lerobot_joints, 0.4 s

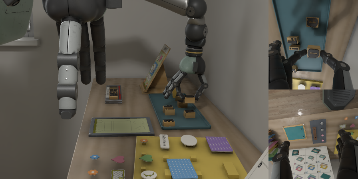R joints 6 124 -9 121 -69 28 32, 366 -482 291, 0 0 -100, 0 100 0, 126, tips 0 -75 145, 23 74 147, 0 74 147, -23 74 147. L joints 92 19 -117 56 -71 17 -51, 651 221 73, -5 1 -100, 100 0 -5, 32, tips 0 26 145, 23 -87 140, 0 -23 147, -23 -87 141. Torso joints 780. Base. Camera 434 -887 398, 1 96 -26, 100 -1 1
{"right_j1.pos": 5.9, "right_j2.pos": 124.4, "right_j3.pos": -9.3, "right_j4.pos": 121.3, "right_j5.pos": -68.8, "right_j6.pos": 27.7, "right_j7.pos": 31.9, "right_grip.pos": 100, "right_thumb_x.pos": 0.0, "right_thumb_y.pos": -75.3, "right_thumb_z.pos": 145.1, "right_index_x.pos": 23.0, "right_index_y.pos": 73.6, "right_index_z.pos": 146.7, "right_middle_x.pos": 0.0, "right_middle_y.pos": 73.6, "right_middle_z.pos": 146.7, "right_ring_x.pos": -23.0, "right_ring_y.pos": 73.6, "right_ring_z.pos": 146.7, "left_j1.pos": 91.9, "left_j2.pos": 19.2, "left_j3.pos": -116.6, "left_j4.pos": 56.0, "left_j5.pos": -71.1, "left_j6.pos": 16.9, "left_j7.pos": -51.1, "left_grip.pos": 25, "left_thumb_x.pos": 0.0, "left_thumb_y.pos": 26.3, "left_thumb_z.pos": 144.9, "left_index_x.pos": 23.0, "left_index_y.pos": -87.2, "left_index_z.pos": 140.5, "left_middle_x.pos": 0.0, "left_middle_y.pos": -23.1, "left_middle_z.pos": 146.6, "left_ring_x.pos": -23.0, "left_ring_y.pos": -86.6, "left_ring_z.pos": 140.9, "t1.pos": 780.1, "forward.pos": 0.0, "left.pos": 0.0, "turn_left.pos": 0.0}

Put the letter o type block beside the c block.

{"right_j1.pos": 6.2, "right_j2.pos": 124.7, "right_j3.pos": -9.2, "right_j4.pos": 121.3, "right_j5.pos": -69.0, "right_j6.pos": 28.1, "right_j7.pos": 31.8, "right_grip.pos": 100, "right_thumb_x.pos": 0.0, "right_thumb_y.pos": -75.3, "right_thumb_z.pos": 145.1, "right_index_x.pos": 23.0, "right_index_y.pos": 73.6, "right_index_z.pos": 146.8, "right_middle_x.pos": 0.0, "right_middle_y.pos": 73.6, "right_middle_z.pos": 146.8, "right_ring_x.pos": -23.0, "right_ring_y.pos": 73.6, "right_ring_z.pos": 146.8, "left_j1.pos": 95.1, "left_j2.pos": 30.1, "left_j3.pos": -115.6, "left_j4.pos": 74.6, "left_j5.pos": -70.8, "left_j6.pos": 11.6, "left_j7.pos": -44.7, "left_grip.pos": 13, "left_thumb_x.pos": 0.0, "left_thumb_y.pos": 18.5, "left_thumb_z.pos": 143.1, "left_index_x.pos": 23.0, "left_index_y.pos": -78.9, "left_index_z.pos": 144.8, "left_middle_x.pos": 0.0, "left_middle_y.pos": -11.7, "left_middle_z.pos": 143.5, "left_ring_x.pos": -23.0, "left_ring_y.pos": -80.4, "left_ring_z.pos": 144.4, "t1.pos": 777.7, "forward.pos": 0.0, "left.pos": 0.1, "turn_left.pos": 0.0}
